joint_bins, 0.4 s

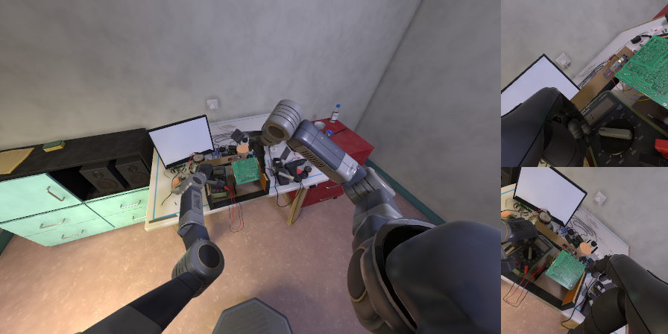R joints 43 69 -60 107 46 -99 43, 518 -186 383, 0 0 -100, 100 0 0, 96, tips 15 -12 123, 21 106 124, 4 106 125, -13 107 122, -28 104 102. L joints -38 51 62 42 -4 -24 -48, 713 -15 137, 35 -13 -93, -87 31 -37, 0, tips 21 -44 80, 17 -52 123, 6 -44 74, -10 -40 66, -22 -38 60. Torso joints 668. Camera 112 -27 781, 67 -22 -71, -31 -95 0

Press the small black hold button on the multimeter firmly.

128 128 128 128 128 128 128 255 128 128 128 128 128 128 128 128 128 128 128 128 128 128 128 131 127 126 123 133 132 124 0 128 128 128 128 128 128 128 128 128 128 128 128 128 128 128 128
